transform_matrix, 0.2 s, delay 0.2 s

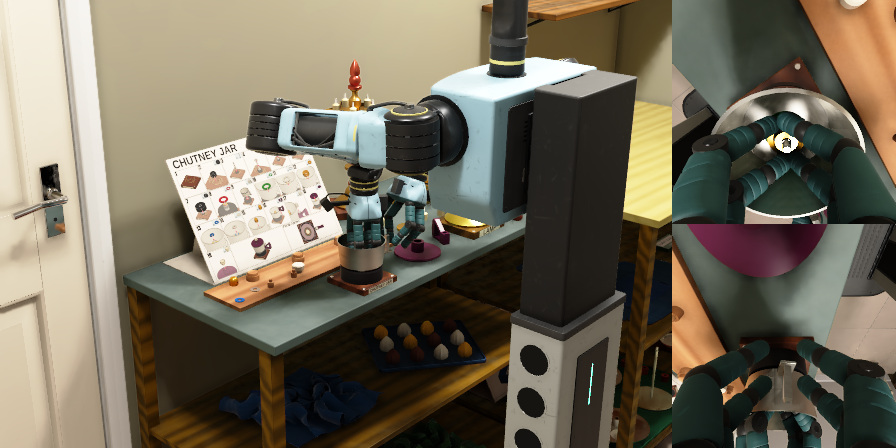R 371 -88 76, 1 44 -90, -100 1 0, 23, tips 18 -20 131, 19 19 131, -19 20 131, -19 -19 131. L 378 2 70, 1 1 -100, 82 -57 0, 0, tips 23 2 127, 19 -11 130, -19 -1 127, -19 11 131. Base. Camera -919 1446 887, 64 -67 -36, -73 -69 -1
right matrix: -0.004 -1.000 0.006 0.371 -0.898 0.006 0.441 -0.088 -0.441 -0.004 -0.898 0.076; gripper: 0.023; thumb: 0.018 -0.020 0.131; index: 0.019 0.019 0.131; middle: -0.019 0.020 0.131; ring: -0.019 -0.019 0.131
left matrix: 0.568 0.823 0.006 0.378 0.823 -0.568 0.006 0.002 0.009 0.002 -1.000 0.070; gripper: 0.000; thumb: 0.023 0.002 0.127; index: 0.019 -0.011 0.130; middle: -0.019 -0.001 0.127; ring: -0.019 0.011 0.131
base: 0.000 0.000 0.000

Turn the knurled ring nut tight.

right matrix: -0.084 -0.995 0.045 0.369 -0.893 0.095 0.439 -0.081 -0.442 -0.003 -0.897 0.079; gripper: 0.024; index: 0.019 0.020 0.131; middle: -0.019 0.021 0.131; ring: -0.019 -0.020 0.132
left matrix: 0.575 0.818 0.006 0.382 0.818 -0.575 -0.003 0.003 0.001 0.007 -1.000 0.072; gripper: 0.022; thumb: 0.020 0.021 0.132; index: 0.019 -0.018 0.131; middle: -0.019 -0.022 0.132; ring: -0.019 0.017 0.131
